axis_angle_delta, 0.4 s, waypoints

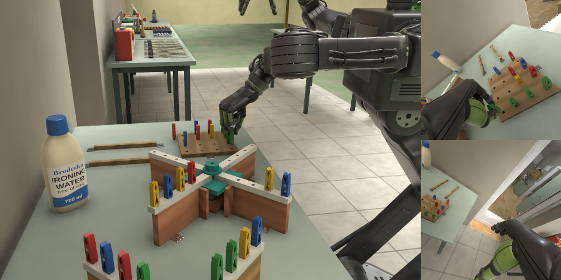R 353 -383 383, 0 0 -100, 100 0 0, 96, tips 15 -12 123, 21 106 124, 4 106 125, -13 107 122, -28 104 102. L 459 19 71, 1 -1 -100, -97 -22 -1, 0, tips 15 -36 124, 16 -56 125, 6 -44 69, -10 -40 61, -21 -40 55. Base. Camera 506 1062 464, 1 -93 -38, -100 -2 0

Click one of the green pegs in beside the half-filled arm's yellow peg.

right position: -0.1 0.1 0.0; rotation: -0.94 -0.32 -0.11 0.1; thumb: 0.0 0.0 0.0
left position: -0.8 10.5 5.7; rotation: 0.00 -0.01 1.00 12.7; gripper: 0.0; thumb: 0.2 -1.8 -0.7; index: 0.3 1.6 -0.7; middle: 0.0 0.0 -0.5; ring: 0.0 -0.1 -0.4; little: 0.0 -0.1 -0.3
base: 0.0 0.0 0.0
